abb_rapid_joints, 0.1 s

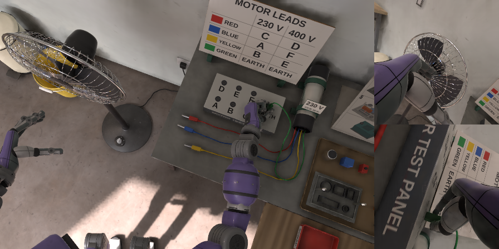R joints 74 53 -32 63 16 -22 -31, 700 -575 72, 49 -80 -35, 86 51 2, 6, tips 12 31 124, 16 59 126, 6 45 63, -10 44 56. L joints 114 48 -45 140 53 -95 134, 491 79 350, 49 -72 -49, -81 -58 4, 96, tips 15 12 123, 21 -106 124, 4 -106 125, -13 -107 122. Torso joints 336. Base. Camera 352 -292 1132, 24 1 -97, 8 -100 1
T_ROB_R: MoveAbsJ [73.8,53.0,-32.1,63.4,16.0,-22.4,-30.7], vmax, fine, tool0;
T_ROB_R: g_MoveTo 6.0;
T_ROB_R: Set_thumb [11.7,30.9,124.4];
T_ROB_R: Set_index [15.7,58.8,126.4];
T_ROB_R: Set_middle [6.3,45.1,62.7];
T_ROB_R: Set_ring [-10.1,43.7,55.5];
T_ROB_L: MoveAbsJ [113.7,48.0,-44.7,139.5,52.7,-95.2,133.8], vmax, fine, tool0;
T_ROB_L: g_MoveTo 96.0;
T_ROB_L: Set_thumb [15.0,12.0,123.1];
T_ROB_L: Set_index [21.1,-105.6,124.2];
T_ROB_L: Set_middle [4.0,-106.2,125.3];
T_ROB_L: Set_ring [-12.6,-106.9,121.5];
Set_torso [336.0];
Set_base [0.0,0.0,0.0];

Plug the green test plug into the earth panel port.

T_ROB_R: MoveAbsJ [73.4,53.2,-31.8,64.1,15.8,-22.9,-30.4], vmax, fine, tool0;
T_ROB_R: g_MoveTo 8.5;
T_ROB_R: Set_thumb [12.7,28.9,123.4];
T_ROB_R: Set_index [15.6,60.2,125.4];
T_ROB_R: Set_middle [6.2,45.1,62.6];
T_ROB_R: Set_ring [-10.1,43.8,55.6];
Set_base [-0.1,0.0,0.0];
